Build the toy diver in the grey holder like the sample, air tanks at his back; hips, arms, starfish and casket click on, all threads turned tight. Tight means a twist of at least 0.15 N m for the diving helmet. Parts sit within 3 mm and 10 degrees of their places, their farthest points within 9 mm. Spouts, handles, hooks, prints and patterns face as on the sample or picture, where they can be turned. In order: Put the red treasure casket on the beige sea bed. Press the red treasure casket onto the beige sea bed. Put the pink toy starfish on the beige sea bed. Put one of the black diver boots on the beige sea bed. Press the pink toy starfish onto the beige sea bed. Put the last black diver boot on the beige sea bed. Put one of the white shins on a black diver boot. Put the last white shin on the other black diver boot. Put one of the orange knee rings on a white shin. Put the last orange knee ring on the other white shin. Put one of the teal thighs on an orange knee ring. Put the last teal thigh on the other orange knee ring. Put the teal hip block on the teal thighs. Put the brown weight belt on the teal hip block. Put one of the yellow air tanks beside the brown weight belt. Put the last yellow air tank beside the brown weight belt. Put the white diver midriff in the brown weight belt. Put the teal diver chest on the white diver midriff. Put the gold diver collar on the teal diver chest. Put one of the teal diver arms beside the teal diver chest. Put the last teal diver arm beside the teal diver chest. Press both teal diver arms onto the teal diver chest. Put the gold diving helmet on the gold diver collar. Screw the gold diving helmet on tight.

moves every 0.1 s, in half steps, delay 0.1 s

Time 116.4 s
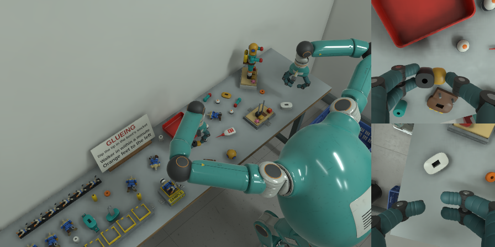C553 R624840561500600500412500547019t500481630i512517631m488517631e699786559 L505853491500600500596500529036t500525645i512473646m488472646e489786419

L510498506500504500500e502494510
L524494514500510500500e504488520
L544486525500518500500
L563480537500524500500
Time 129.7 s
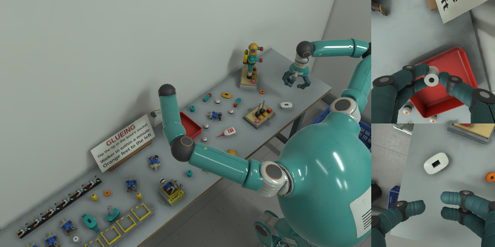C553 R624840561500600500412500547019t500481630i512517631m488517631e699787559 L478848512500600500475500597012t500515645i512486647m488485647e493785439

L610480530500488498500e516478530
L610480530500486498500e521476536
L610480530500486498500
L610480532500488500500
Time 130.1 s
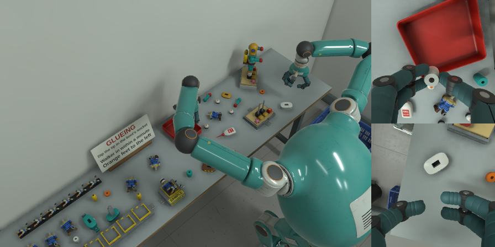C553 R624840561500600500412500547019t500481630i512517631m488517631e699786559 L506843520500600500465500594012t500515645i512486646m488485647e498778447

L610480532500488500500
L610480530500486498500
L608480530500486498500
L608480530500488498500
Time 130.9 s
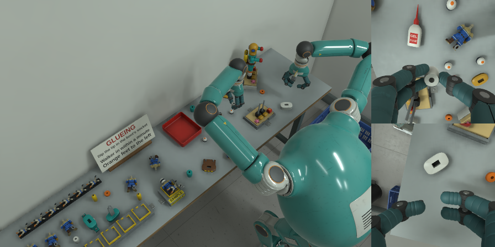C553 R624840561500600500412500547019t500481630i512517631m488517631e699786559 L554834533500600500448500585012t500515645i512486646m488485647e518769470

L562488517500494500500
L552492515500494500500
L550492513500494498500
L548492513502494498500
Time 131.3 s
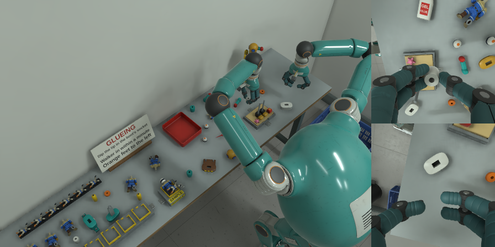C553 R624840560500600500412500547019t500481630i512517631m488517631e699786559 L566832537500600500443500582012t500515645i512486646m488485647e525768475

L548494513502494500500
L548496513500494500500
L548498515500494500500
L548500515500494500500
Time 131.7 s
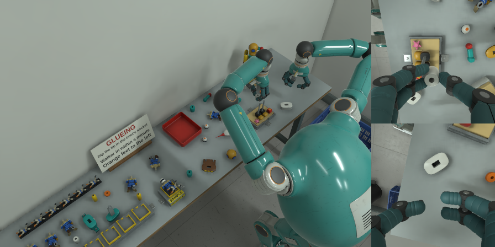C553 R624840560500600500412500547019t500481630i512517631m488517631e699786559 L577831540500600500439500580012t500515645i512486646m488485647e533768480

L546504513500494500500
L534510509500494500500
L522514506
L510510502
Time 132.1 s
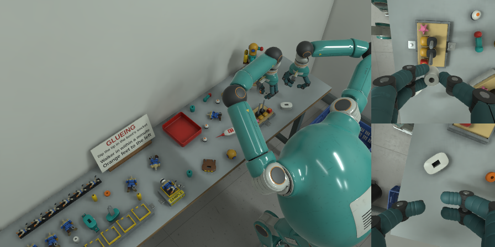C553 R624840561500600500412500547019t500481630i512517631m488517631e699786559 L587831543500600500436500577012t500515645i512486646m488485647e541768484

hold
hold
hold
L498500500500498500500
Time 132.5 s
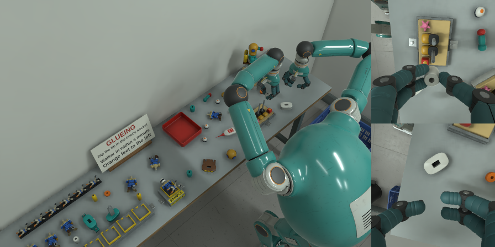C553 R624840561500600500412500547019t500481630i512517631m488517631e699786559 L588833543500600500436500576012t500515645i512486646m488485647e542769485

hold
L494502496
L488504492498500500500
L486506490
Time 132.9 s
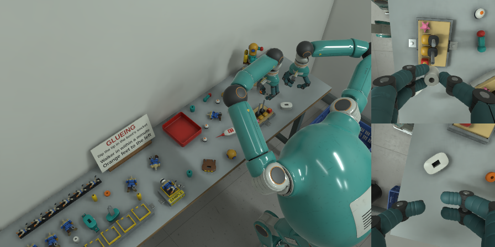C553 R624840561500600500412500547019t500481630i512517631m488517631e699786559 L587833542500600500435501576012t500515645i512486646m488485647e541769484

L490506492
L494506496
L498510498
L500512498498500500500
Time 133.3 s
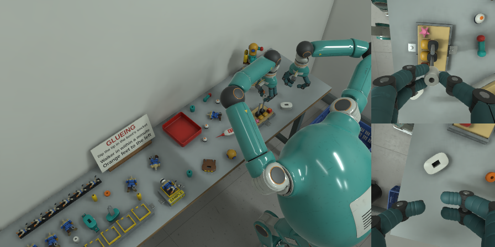C553 R624840561500600500412500547019t500481630i512517631m488517631e699786559 L585834541500600499435501576012t500515645i512486646m488485647e539769483

L500510500
hold
hold
L500500500
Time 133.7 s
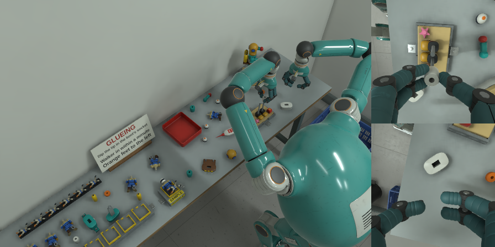C553 R624840561500600500412500547019t500481630i512517631m488517631e699786559 L585836541500600498435502576012t500515645i512486646m488485647e539770484

hold
L500502500
L500512500
L500524500
L500542500
L500556500
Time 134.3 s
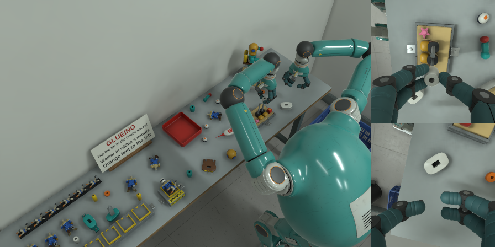C553 R624840561500600500412500547019t500481630i512517631m488517631e699786559 L585840541500600498435502576012t500515645i512486646m488485647e538773485

L500558500
L498552500
L500536500
L500520500t500495499i500504499m500504499
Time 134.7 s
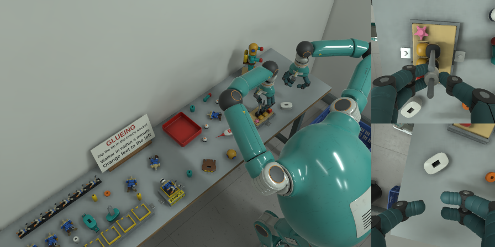C553 R624840561500600500412500547019t500481630i512517631m488517631e699786559 L585852541500600498435502576012t500515645i512486647m488485647e538778487

L500508502t500498500i500501500m500501500
Lt500501500i500499500m500499500
Lt500502500i500498500m500498500
Lt500504500i500497500m500497500
